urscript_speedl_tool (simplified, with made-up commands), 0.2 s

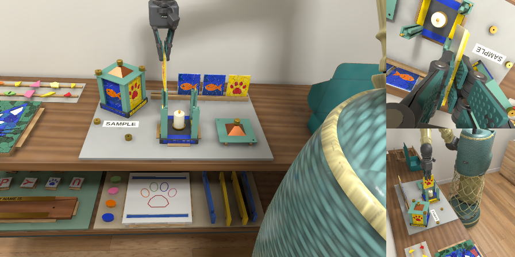R -68 360 794, 0 100 1, -98 0 -18, 6. Camera 1512, 4 64 77, 100 -7 0

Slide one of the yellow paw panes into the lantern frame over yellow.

speedl(in_tool([0.115, 0.002, 0.017, -0.01, -0.01, 0.40]), a=5)
rq_move(255)
